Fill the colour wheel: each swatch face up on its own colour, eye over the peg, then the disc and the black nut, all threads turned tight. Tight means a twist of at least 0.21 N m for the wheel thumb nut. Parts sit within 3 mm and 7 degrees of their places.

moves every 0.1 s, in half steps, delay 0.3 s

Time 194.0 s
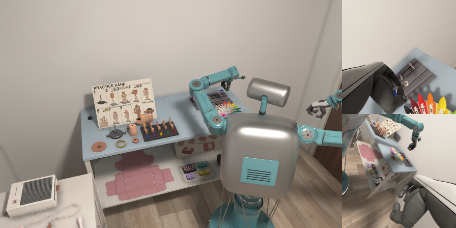C536 R721764605500600500426500568007t518531606i518564608m507543574e752752528 L591764687500600500534500406000t517465607i519446608m506456569e535728633

B513436583
B513437582
B512438581
B512439580
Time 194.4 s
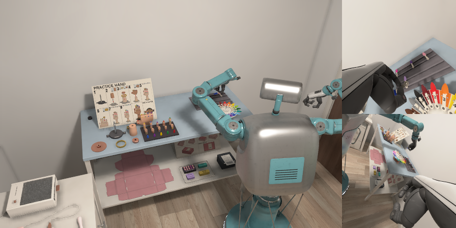C536 R725764631500600500412500547007t518531606i518564608m507543574e775752564 L579764678500600500557500418000t517465607i519446608m506456569e538728612

B512440577
B511443574
B510446571
B510448568
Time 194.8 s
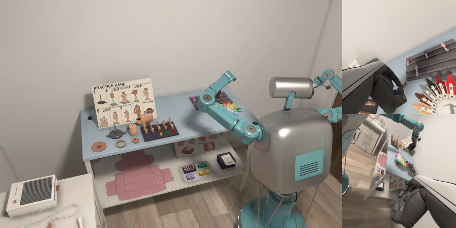C536 R723764657500600500403500523007t518531606i518564608m507543574e788752605 L569764666500600500576500435000t517465607i519446608m506456569e546728592

B509451563
B508455558
B507459553
B506463548
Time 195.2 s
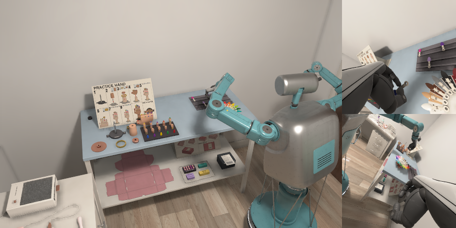C536 R715764678500600500400500502007t518531606i518564608m507543574e790752642 L564764654500600500588500452000t517465607i519446608m506456569e557728576

B505467542
B505472536
B504477530
B503482524
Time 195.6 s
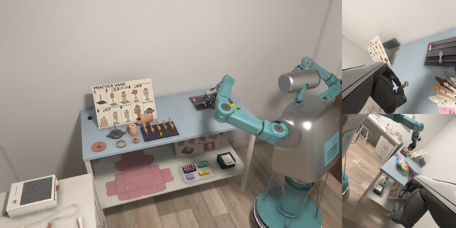C536 R707764692500600500401500486007t518531606i518564608m507543574e786752670 L561764645500600500594500467000t517465607i519446608m506456569e568728566

B501487517
B501492510
hold
hold
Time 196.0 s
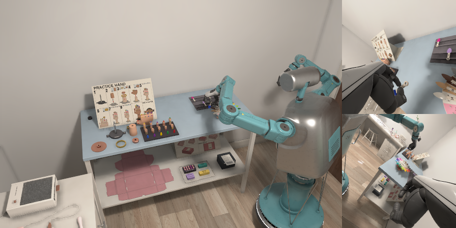C536 R702764700500600500402500478007t518531606i518564608m507543574e782752686 L560764640500600500597500475000t517465607i519446608m506456569e575728562

hold
hold
hold
L504502502500498500500
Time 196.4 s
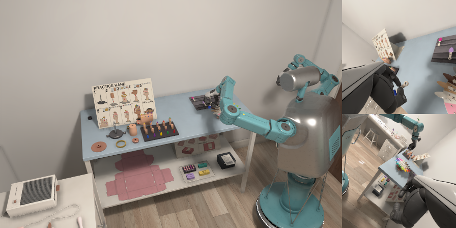C536 R701764701500600500403500477007t518531606i518564608m507543574e781752689 L560764639500600499597500476000t517465607i519446608m506456569e576728561

L522506505500492500500
L548512511500484500500
L583520522498468499500e524480559
L609528529496454500500e547450585
Re500502500 L621534531496444500500e570436601
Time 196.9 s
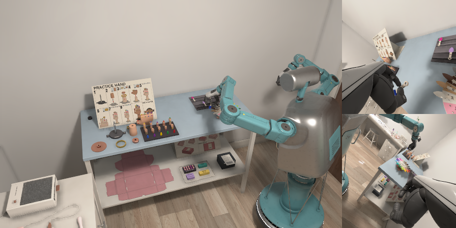C536 R701764701500600500403500477007t518531606i518564608m507543574e781752689 L562765639500600500598500479000t517465607i519446608m506456569e576728562

L618538529496436500500e587446607
L604540524496428498500e597460606
L586546521496426498500e589484590
L555556515498438499500e557518569
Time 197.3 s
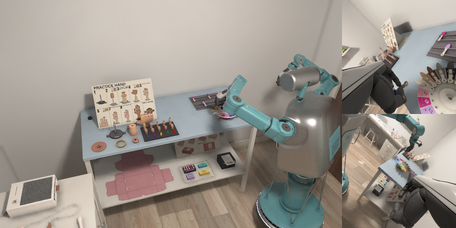C536 R701764701500600500403500477007t518531606i518564608m507543574e781752689 L583771645500600498600500509000t517465607i519446608m506456569e585719579

L528564507498458499500e519544546
L510554503499478497500e495548522
L502536501e490534511
L501516498e493514501
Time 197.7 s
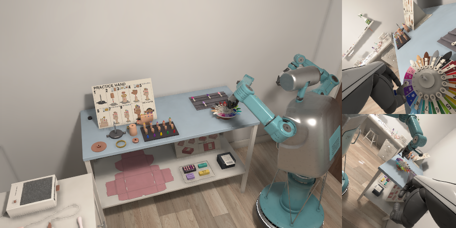C536 R701764701500600500403500477007t518531606i518564608m507543574e781752689 L602780649502600496583500556000t517465607i519446608m506456569e603716598

Le495506497
hold
hold
hold
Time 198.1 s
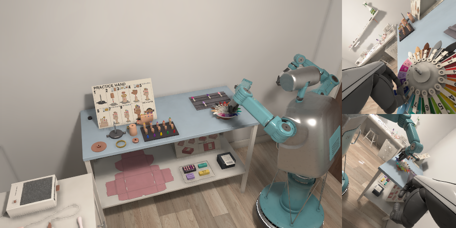C536 R701764700500600500403500477007t518531606i518564608m507543574e781752689 L603789649504600496577500564000t517465607i519446608m506456569e602723601

hold
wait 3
L501502503
L502504505501500503500e499514506
L500504504e498512504
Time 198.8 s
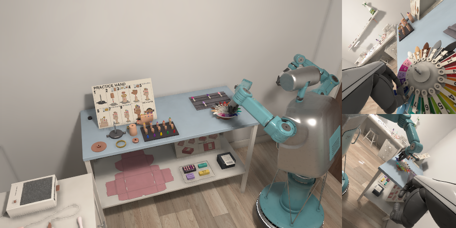C536 R701764701500600500403500477007t518531606i518564608m507543574e781752689 L603789649504600496577500564000t517465607i519446608m506456569e601723601

L499504502
L498506499
L499510497
L499510497
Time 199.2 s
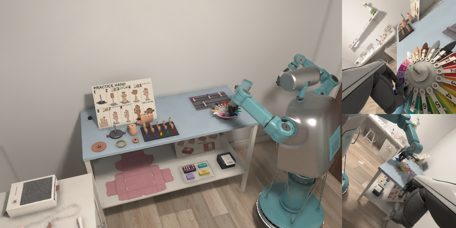C536 R701764701500600500403500477007t518531606i518564608m507543574e781752689 L603790650503600496577500564000t517465607i519446608m506456569e601725601

L501508498
L500506500
hold
hold
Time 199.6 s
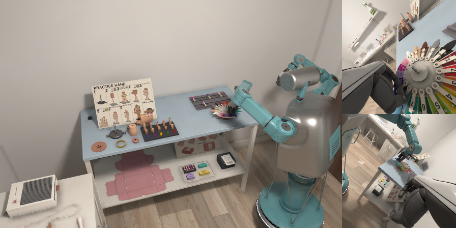C536 R701764701500600500403500477007t518531606i518564608m507543574e781752689 L603791650503600496577500564000t517465607i519446608m506456569e601726601

hold
L500500500t501499499i500501499
L500498500t500501500i500500501
Li500499500
L500496500t500502500i500498500
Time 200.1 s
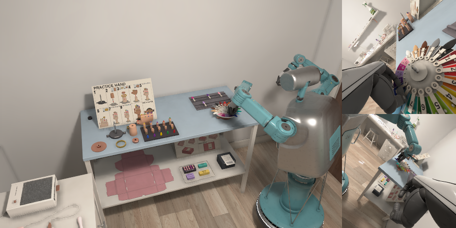C536 R701764701500600500403500477007t518531606i518564608m507543574e781752689 L603792650503600496577500564000t517465607i519446608m506456569e601726601

L500496500t500505501i499492499m500500502
L500496500t500505500i499492500m500501503
L500496500t500502500m500501503
L500494500m500500502
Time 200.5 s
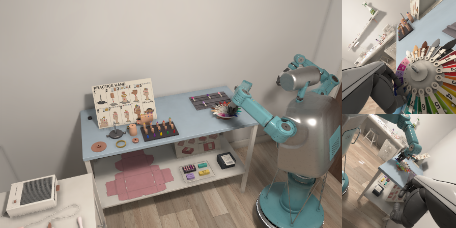C536 R701764701500600500403500477007t518531606i518564608m507543574e781752689 L603791650503600496577500564001t517466606i519445608m506456569e601726601

L500484500m500500502
L500468500500502500500m500500502
L496450498500514500500m500500502e506458488
L493440496502530501500
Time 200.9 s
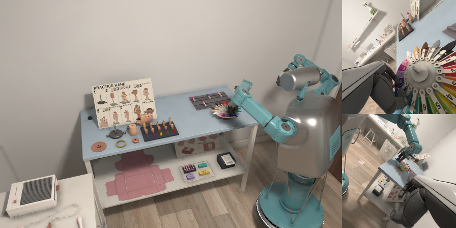C536 R701764701500600500403500477007t518531606i518564608m507543574e781752689 L603790650503600496577500564006t517469607i518437608m507457572e601726601

L482450491502550501500
L470468485502566501500
L458480476500574500500
L451482473500576500500e447478410
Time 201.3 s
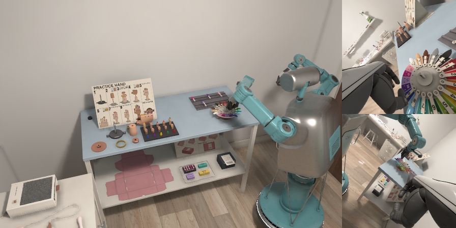C536 R701764701500600500403500477007t518531606i518564608m507543574e781753689 L602779649502600497586500551006t517469607i518437608m507457574e601718598

L440482467502576501500e443486392
L431480463503576499500e439502374
L421480457501576498500e441520364
L412480453501576498500e451534358
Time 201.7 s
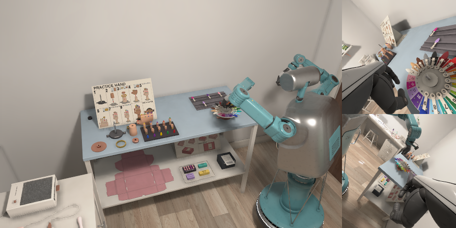C536 R701764701500600500403500477007t518531606i518564608m507543574e781753689 L592775644499600497600501499006t517469607i518437608m507457574e591712582

L403480448501576498500e464546360
L394480444500574500500e476554371
L391480440500572500500e489552391
L391482440500568500500
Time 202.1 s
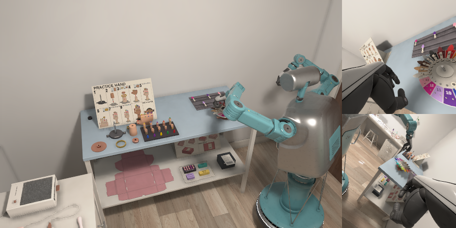C536 R701764701500600500403500477007t518531606i518564608m507543574e781753689 L575771635499600499584500446006t517469607i518437608m507457574e579716554

L391482442500564500500
L393486445500558500500
L417488455500546500500
L444490469502532501500
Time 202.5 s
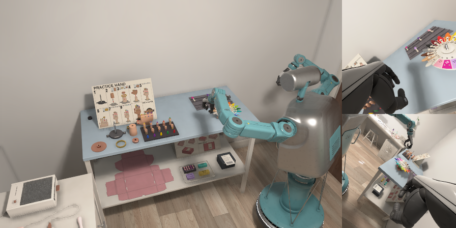C536 R701764700500600500403500477007t518531606i518564608m507543574e781752689 L552766623500600499546500411006t517469607i518437608m507457574e576726532

L473494486
L491500495499506502500
hold
hold
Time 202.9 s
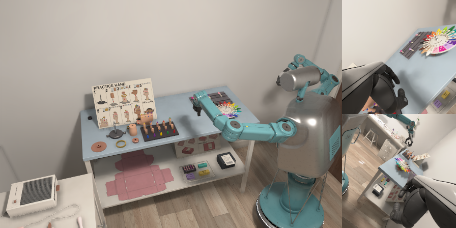C536 R701764701500600500403500477007t518531606i518564608m507543574e781752689 L536764614500600501519501402006t517469607i518437608m507457574e575732531

B500501499
B502503494
B505507483
B509511471
B512516459
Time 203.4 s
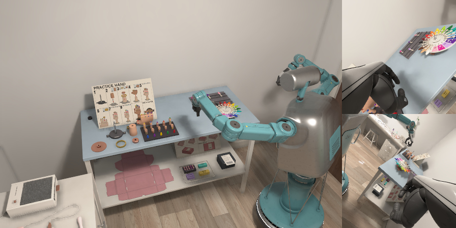C536 R701764701500600500403500477007t518531606i518564608m507543574e781752688 L535764614500600500517500401006t517469607i518437608m507457574e574732531

B516520449
B519523440
B521525434
B522527429
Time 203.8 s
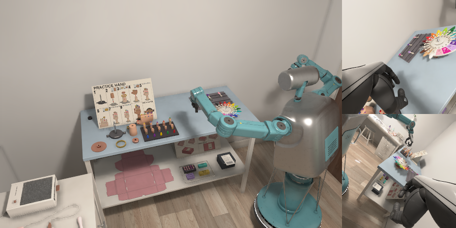C536 R706764700500600500401500485007t518531606i518564608m507543574e785752682 L534764628500600500509500400006t517469607i518437608m507457574e566732542

B523528425
B523528424
B523528426
B523527429
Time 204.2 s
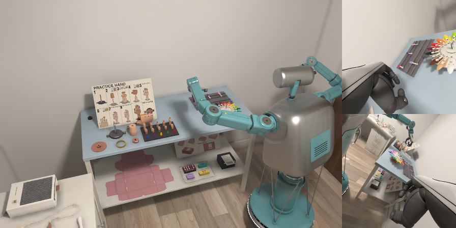C536 R719764697500600500400500505007t518531606i518564608m507543574e792752663 L536764661500600500489500401006t517469607i518437608m507457574e550732570

B521526433
B518523440
B515519449
B513515459
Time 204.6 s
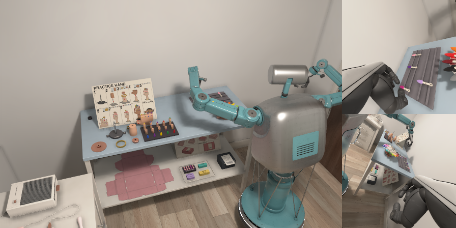C536 R732764691500600501404500528007t518531606i518564608m507543574e796752641 L546764697500600500467500406006t517469607i518437608m507457574e539732606

B509512470
B505508482
B502503493
hold
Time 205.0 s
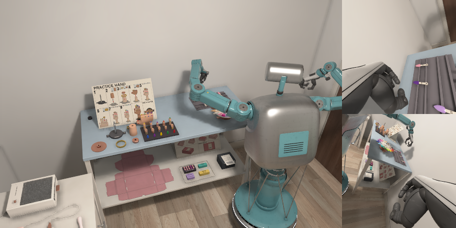C536 R741764685500600501410500543007t518531606i518564608m507543574e796752626 L557764721500600500452500412006t517469607i518437608m507457574e536732632

hold
hold
hold
hold
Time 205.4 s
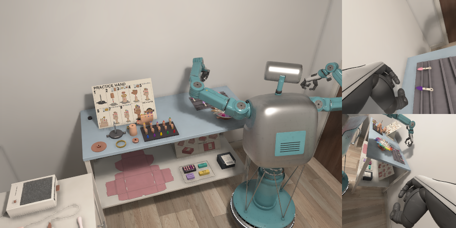C536 R742764684500600500411500546007t518531606i518564608m507543574e795752622 L560764726500600500449500414006t517469607i518437608m507457574e536732637

L509516500500510500500
L521534499500522500500
L533562501500540500500
L542582501500556500500
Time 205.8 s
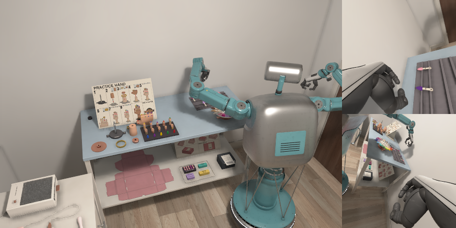C536 R742764684500600500411500546007t518531606i518564608m507543574e795752623 L560764725500600500449500414006t517469607i518437608m507457574e536732637

L540592500498566499500
L531590500498566499500
L518584500500552500500e526534538
L509574500500534500500e519528528
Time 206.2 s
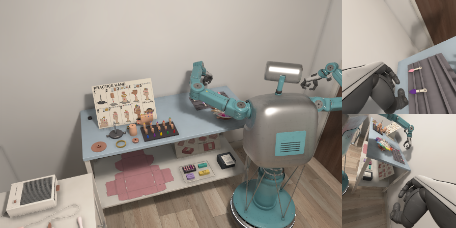C536 R742764684500600500411500546007t518531606i518564608m507543574e795752622 L567776725500600500427500431006t517469607i518437608m507457574e537737641

L503552499500518500500e511520514
L500532500
L500512500
hold
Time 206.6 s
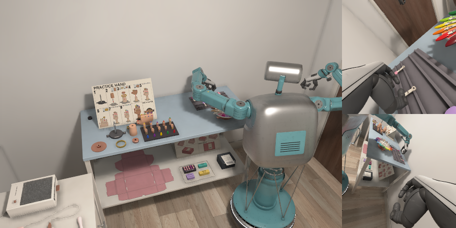C536 R742764684500600500411500546007t518531606i518564608m507543574e795752623 L571794725500600500407500463006t517469607i518437608m507457574e542745650

hold
hold
hold
hold
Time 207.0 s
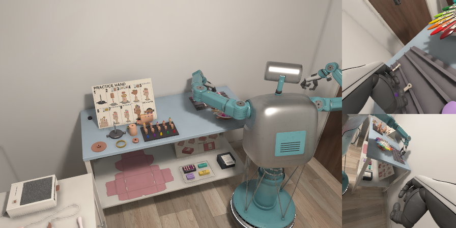C536 R742764684500600500411500546007t518531606i518564608m507543574e795752623 L571798725500600500406500466006t517469607i518437608m507457574e543747650

hold
L499510502500496500500
L496520503503494499500
L497522501
L499518502500498500500
hold
L500504500
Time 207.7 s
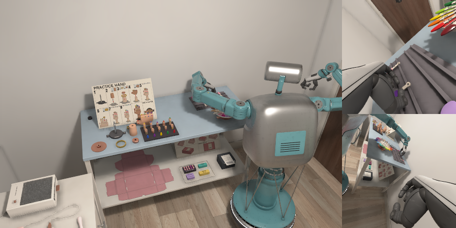C536 R742764684500600500411500546007t518531606i518564608m507543574e795752623 L571801726500600501407500463006t517469607i518437608m507457574e542748650

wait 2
Lt500497500i500503500
Lt500495500i500505500
Li501506500
Li501506500
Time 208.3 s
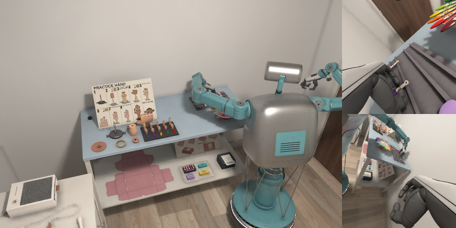C536 R742764684500600500411500546007t518531606i518564608m507543574e795752623 L571802726500600500407500463006t517469607i518437608m507457574e542749650

Li501506500
Lt500499500i500506500
Lt500502499i500501499
Lt500500498i500502498m500500499
